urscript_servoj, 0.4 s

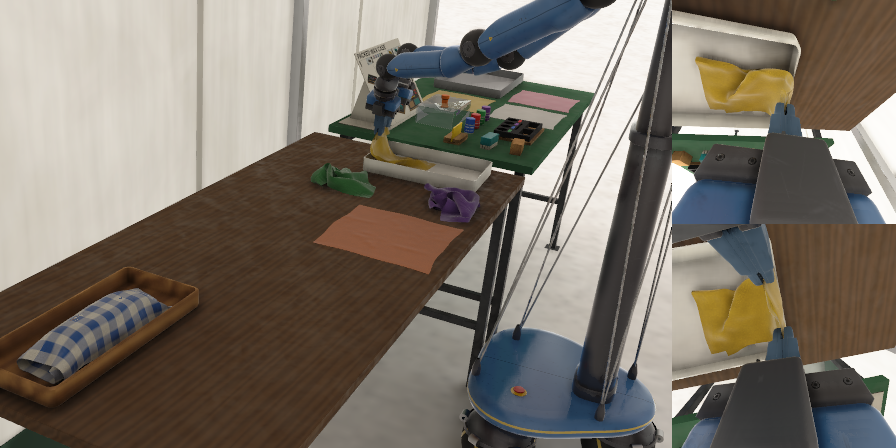R joints -1 37 50 15 -79 -90, 676 -149 922, 14 25 -96, 99 -3 14, 3. L joints -21 50 26 13 -64 105, 668 -60 922, 13 -26 -96, 99 -2 14, 2. Torso joints 790. Base. Camera -89 2235 1632, 33 -86 -40, -92 -39 7
servoj([-0.0184, 0.6510, 0.8757, 0.2586, -1.3819, -1.5757]) # right
rq_move(247) # right
servoj([-0.3706, 0.8694, 0.4606, 0.2211, -1.1209, 1.8258]) # left
rq_move(249) # left
set_torso([0.790])
set_base([0.000, 0.000, 0.0000])

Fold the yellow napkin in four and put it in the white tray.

servoj([-0.0190, 0.6496, 0.9732, 0.2541, -1.5390, -1.5155]) # right
rq_move(242) # right
servoj([-0.3699, 0.8111, 0.6716, 0.2261, -1.3236, 1.8885]) # left
rq_move(255) # left
